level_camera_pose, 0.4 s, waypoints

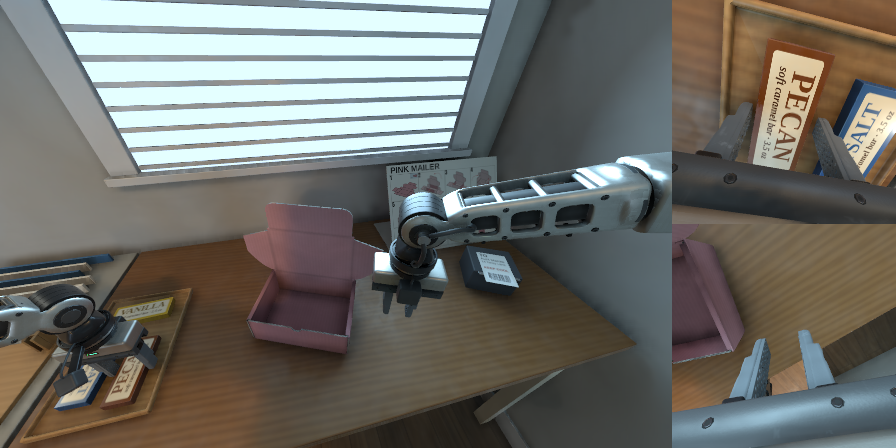R 118 386 251, 0 100 1, 99 0 -17, 30. L -433 524 204, 0 100 0, -98 0 -20, 63. Base. Camera 546, 0 60 80, 100 0 0
R530597313500600501599500483030 L392631301500600500402500480063 B500500500

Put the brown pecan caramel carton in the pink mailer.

L392632301500600500402500480063
